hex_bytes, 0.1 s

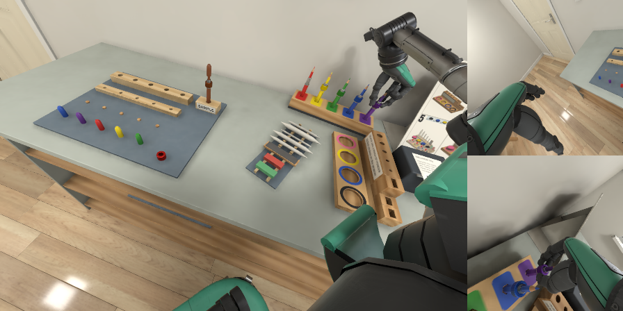R 521 294 533, 1 99 -11, 100 -1 5, 15, tips 15 31 124, 25 59 126, 6 63 125, -10 43 56, -22 41 51. L -452 -79 96, 0 100 0, 76 0 -65, 96, tips 15 12 123, 21 -106 124, 4 -106 125, -13 -107 122, -28 -104 102. Base. Head -32 39. Camera 1210, 9 76 65, 99 -12 0

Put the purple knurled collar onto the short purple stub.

7FD7FE8057C57F755BCFA8007F280380080080080080F802800800800800800800800800800800800800000800800800800800800800800800800800800800800800800800800800800
